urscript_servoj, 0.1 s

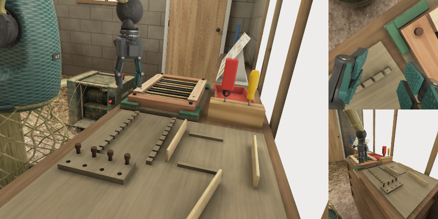R joints 161 -2 6 132 -1 -30 69, 539 -174 123, 0 -1 -100, 89 46 0, 55. Torso joints 523. Base. Camera 693 -976 344, -3 93 -36, 100 6 7
servoj([2.8183, -0.0339, 0.0982, 2.2963, -0.0150, -0.5202, 1.2056])
rq_move(130)
set_torso([0.523])
set_base([0.000, 0.000, 0.0000])

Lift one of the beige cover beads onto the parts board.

servoj([2.8119, -0.1285, 0.1770, 2.2432, 0.1260, -0.5585, 1.3828])
set_base([0.000, 0.000, 0.0001])
